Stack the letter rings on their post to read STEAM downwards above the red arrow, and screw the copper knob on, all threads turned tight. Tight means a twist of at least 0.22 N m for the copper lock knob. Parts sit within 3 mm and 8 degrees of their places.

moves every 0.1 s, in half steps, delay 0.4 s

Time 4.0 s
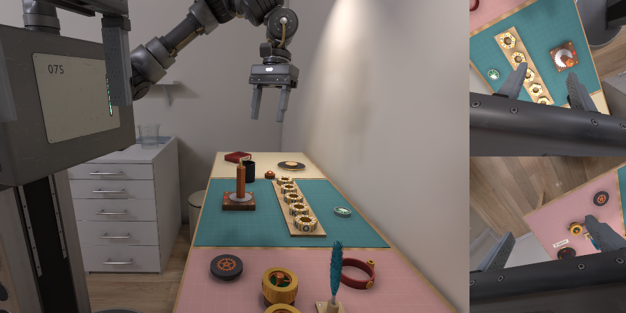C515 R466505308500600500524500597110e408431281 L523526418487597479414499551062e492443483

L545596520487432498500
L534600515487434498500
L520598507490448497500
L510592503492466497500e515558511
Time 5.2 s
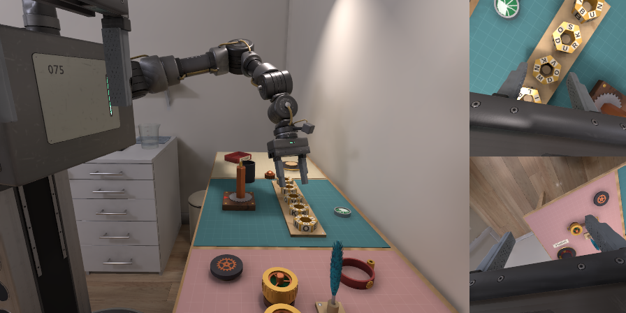C515 R466505308500600500524500597110e408431281 L542569426514591462407500465062e504478501

L502544494
L501544498
L500534500
L500520500
L498508499
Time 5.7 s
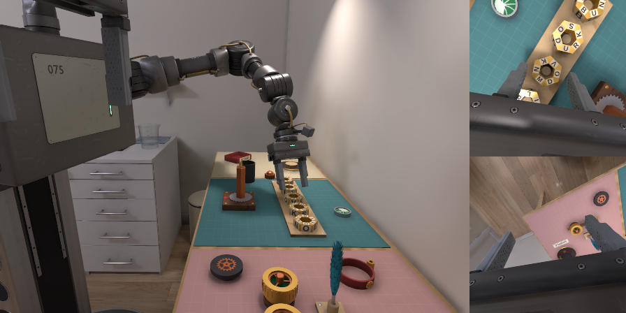C515 R466505308500600500524500597110e408431281 L542573425514592462406500465062e505481500

hold
hold
L500500500500500500474
hold
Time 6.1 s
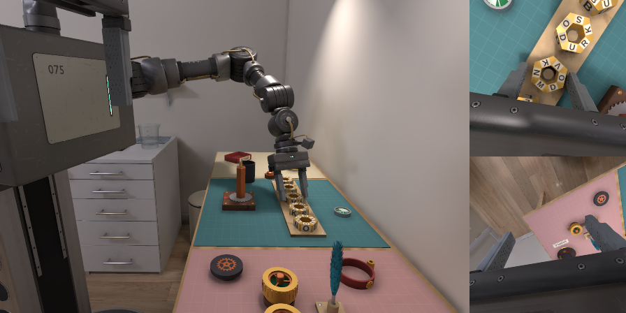C515 R466505308500600500524500597110e408431281 L542579425514591462406500465062e506485499

hold
hold
hold
hold
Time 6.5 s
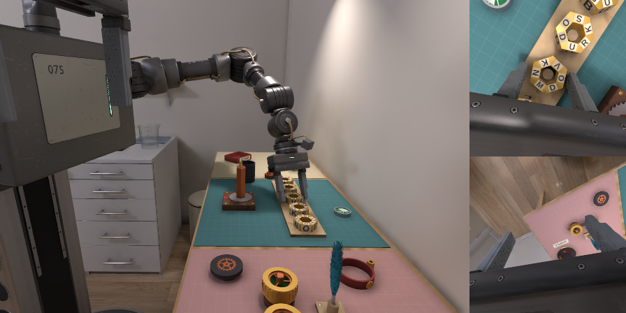C515 R466505308500600500524500597110e408431281 L542580425514591462406500465048e506485499

L500486500
L500468500
L497442500500490500500
L494422501500476500500
L488412499500448500500e483438503
L480414500500424500500e485432487
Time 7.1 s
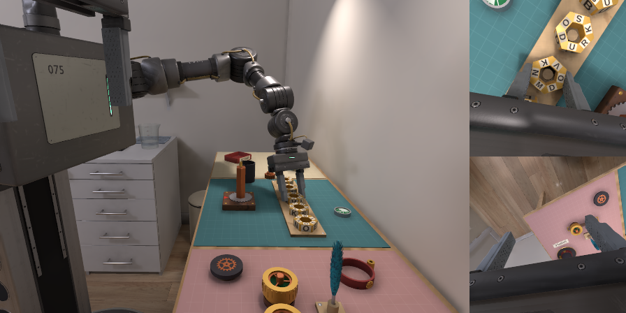C515 R466505308500600500524500597110e408431281 L542578425514591462406500465047e506483499

L466418500502408501500e488426462
L456428500502402501500e492428440
L441440499503400500500e495432415
L428458500503404500500e494436396
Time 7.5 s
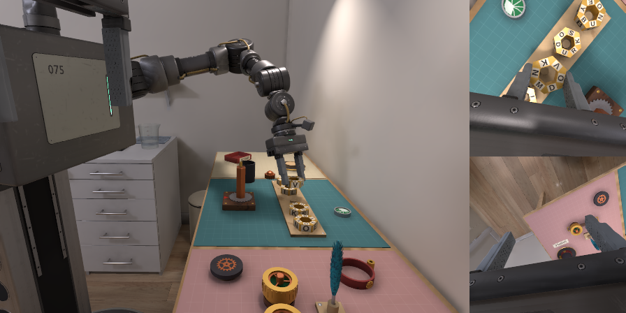C515 R466505308500600500524500597110e408431281 L541562425523591467418500442047e502471500

L418474500502402501500e485432375
L414488499502402501500e468424360
L410498501502410501500e460436367
L412504503503426500500e461454390
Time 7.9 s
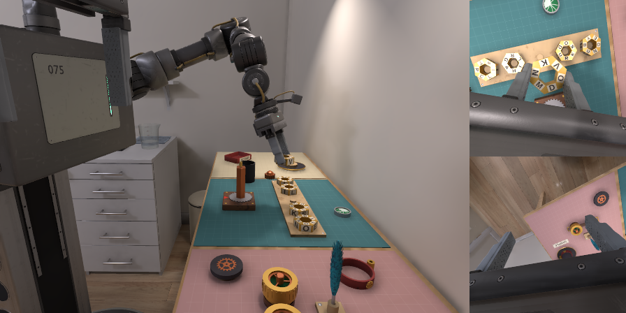C515 R466505308500600500524500597110e408431281 L530548425539591489473500404047e501458485

L432512502502452501500e469470420
L456520503500476503500e484488451
L479518502
hold
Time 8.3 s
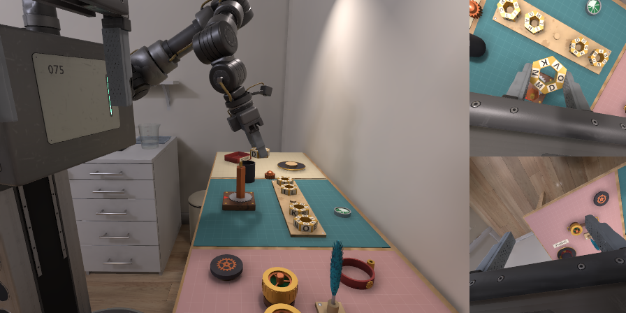C515 R466505307500600500524500597110e408431281 L513546425538591514537499407047e494445460

hold
hold
L498512503
L498528506
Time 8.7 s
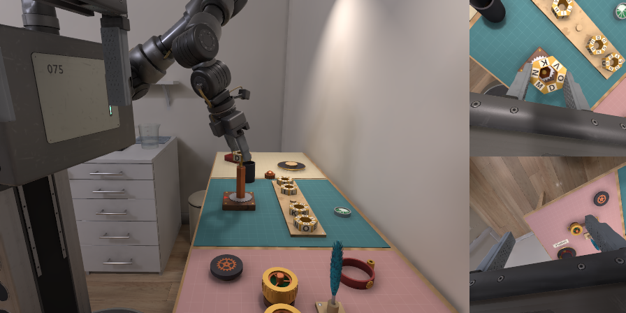C515 R466505308500600500524500597110e408431281 L505549425535591521551500414047e492444453

L498538506
L499542502500502500500
L499556502
L500570500
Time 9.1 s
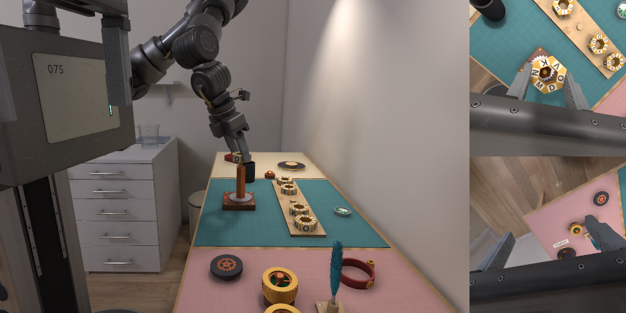C515 R466505307500600500524500597110e408431281 L505550425535592521551500414047e494446453

L500576500
L500570500e518558471
L498552499
L498534499
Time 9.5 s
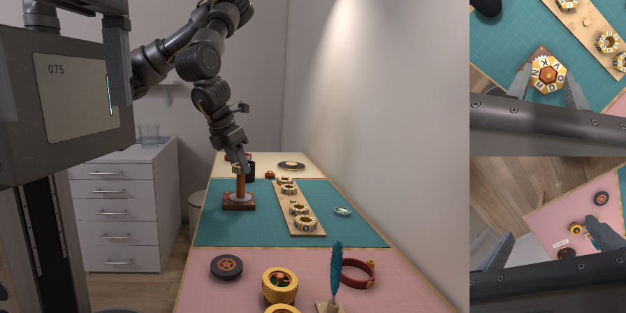C515 R466505308500600500524500597110e408431281 L505561426535591521551500414047e499455449

L497520500
L499514502500500500515
L500508500
hold
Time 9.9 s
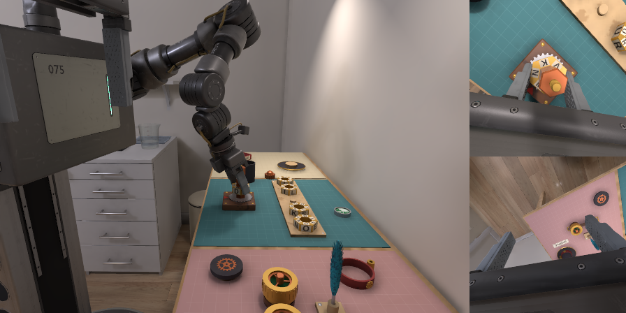C515 R466505308500600500524500597110e408431281 L505574426535591521551500414047e502465444

hold
hold
hold
L500486500
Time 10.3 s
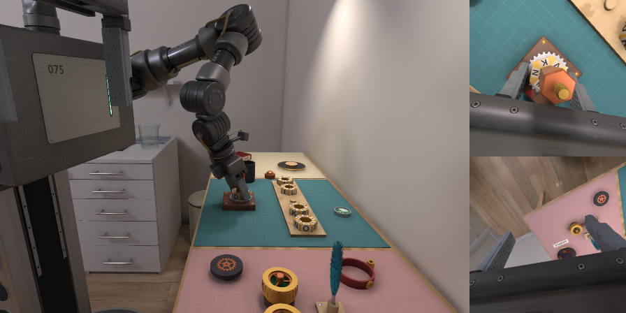C515 R466505307500600500524500597110e408431281 L505576426535591521551500414062e503467444

L500466500500502500500
L499436502499508502500
L500412503496516505500
L511398505496536512500e476414604
L529398511494554518500e477426644
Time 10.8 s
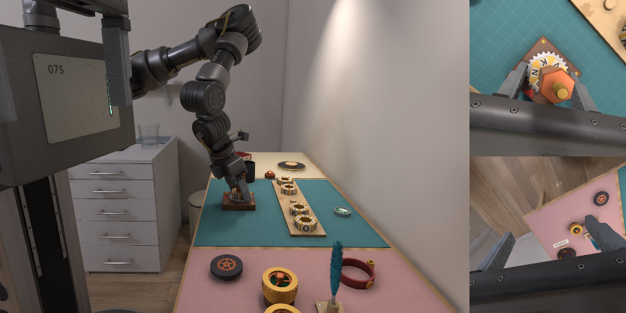C515 R466505307500600500524500597110e408431281 L505574426535591521551500414062e502464445

L558424525494566522500e488468667
L588456539497570525500e498506659
L603488545501572526500
L609508544504574525500e517554579
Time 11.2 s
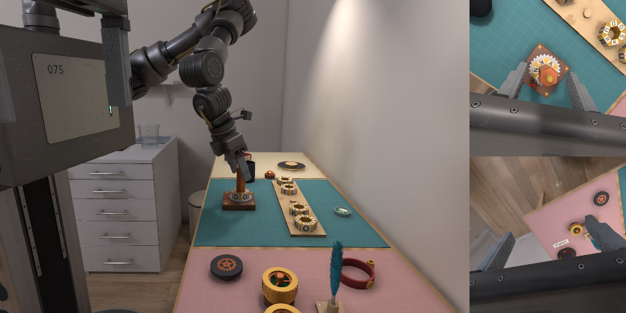C515 R466505307500600500524500597110e408431281 L506556426533594512534501406062e497448464

L601532541505574524500e531572540
L589552537509572521500e538578503
L566576528510560517500e540582479
L543588519509546511500
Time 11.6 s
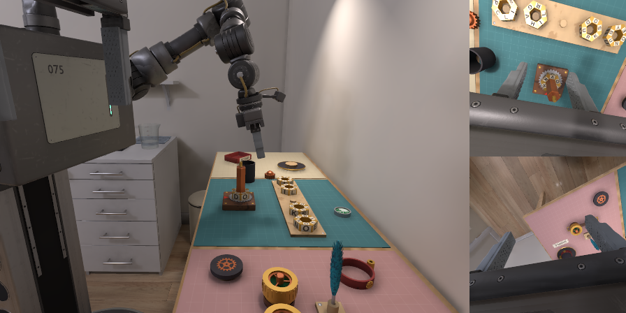C515 R466505308500600500524500597110e408431281 L524548434518598498486500401062e498453490

L521576508505526506500
L506550502
L500524500
hold
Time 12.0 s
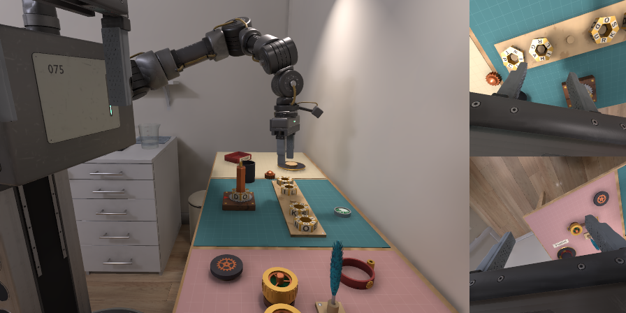C515 R466505308500600500524500597110e408431281 L540560442501600498443499418062e505469488

hold
L498500499
L498502499
L500516500500502500500
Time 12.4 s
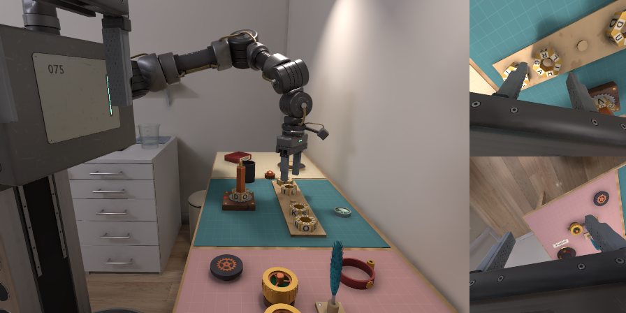C515 R466505308500600500524500597110e408431281 L542569442499600500437500422062e507474486

L503530502500504500500e506526502
L503542502e509542504
L502544501e509542501
L500534500
